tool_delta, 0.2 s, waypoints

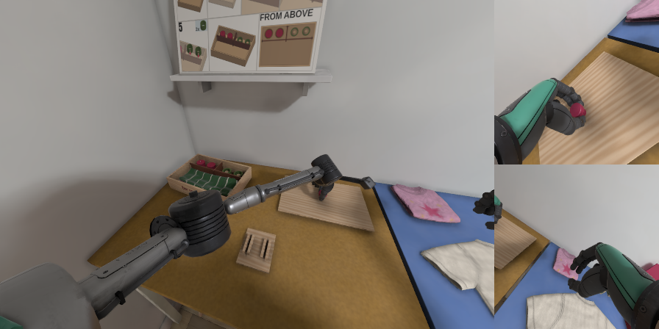R 508 319 220, 7 95 32, 28 -32 90, 16, tips 15 31 124, 23 62 125, 6 62 125, -10 40 66, -22 39 60. L 262 461 434, 2 100 3, -47 4 -88, 14, tips 15 -28 124, 24 -58 125, 6 -56 125, -10 -40 63, -21 -39 57. Base. Head 14 26. Camera 490, -2 58 81, 100 4 0

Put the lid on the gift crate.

R500500500500500499501t500500500m500501500r500501500l500500500 L500498456500500500487t502479493i498511496m500511495r500500496l500499496 B500500500
